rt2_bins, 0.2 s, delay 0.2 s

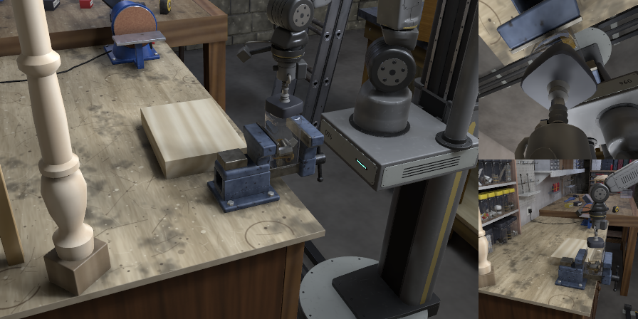R 397 85 224, 0 0 -100, -18 -98 0, 0. Camera 889 1023 722, -32 -79 -53, -93 37 2

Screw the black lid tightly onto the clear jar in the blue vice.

0 129 128 125 128 127 48 255
